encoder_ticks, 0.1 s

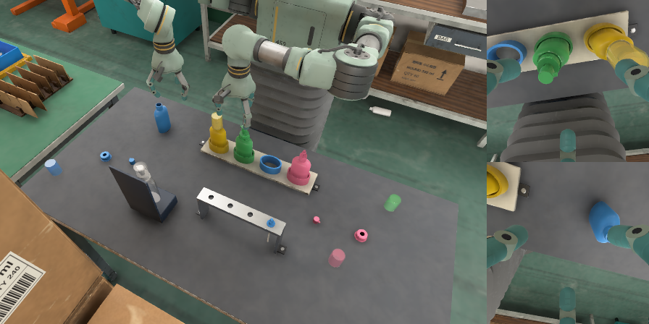R joints 113 62 -107 126 -113 105 -49, 384 -283 209, 0 -2 -100, -21 -98 1, 82, tips 0 -49 146, 42 25 146, -43 24 146. L joints 102 5 -93 106 -111 103 -1, 381 -47 205, 0 -1 -100, 35 -94 1, 96, tips 0 56 147, 49 -28 147, -49 -28 146. Torso joints 409. Base. Camera 1013 271 861, -56 -26 -79, -44 90 1
3337,2758,830,3484,766,3243,1489,82,0,-49,146,42,25,146,-43,24,146,3210,2103,995,3255,783,3220,2032,96,0,56,147,49,-28,147,-49,-28,146,409,0,0,2048

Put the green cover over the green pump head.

3337,2762,829,3482,766,3242,1485,83,0,-49,146,43,25,146,-43,24,146,3211,2098,994,3250,784,3221,2031,96,0,56,147,49,-28,147,-49,-28,146,409,0,-2,2048
